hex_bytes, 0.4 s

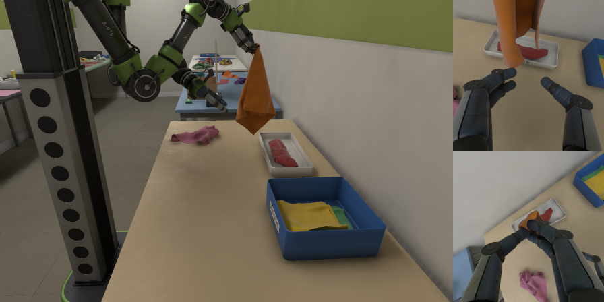R 94 77 1109, 64 77 -2, -35 27 -90, 0, tips 0 -7 145, 12 6 147, -12 4 147. L -14 287 1059, 76 64 13, 17 0 -99, 39, tips 0 29 145, 12 -27 146, -12 -28 146. Base. Camera 524, 0 40 91, 100 0 0

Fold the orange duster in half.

7F97FD7FD800800800FFF800800800800800800800800800800800800800800800B05800800800800800800800800800800800800
